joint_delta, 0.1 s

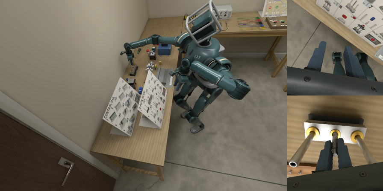R joints 79 56 -72 59 -100 95 16, 534 -491 942, 0 0 -100, -26 -96 0, 11. L joints 137 59 -101 121 -69 91 51, 381 217 1160, 30 -6 -95, -19 -98 0, 35. Torso joints 382. Base. Camera 717 807 1912, -11 -64 -76, -92 35 -16

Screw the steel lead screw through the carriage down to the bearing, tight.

R493496511498491504775498 B500500500
